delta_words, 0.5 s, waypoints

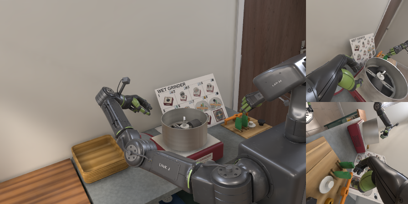R 463 634 1229, -35 81 47, -86 -8 -50, 23, tips 15 28 124, 24 66 125, 6 66 125, -10 40 66, -21 39 60. L -61 484 1013, 74 67 -4, -4 -1 -100, 26, tips 15 -26 124, 24 -67 125, 6 -68 125, -10 -40 66, -21 -39 59. Base. Camera 748, -3 40 92, 100 8 0

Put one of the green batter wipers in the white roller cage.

R left 4 down 34 near 2 tipaway 1 cw 1 tipright 1 open 1t500500500i500500500m500500500r500500500l500500500 Li500500500m500500500r500500500l500499499 B500500500
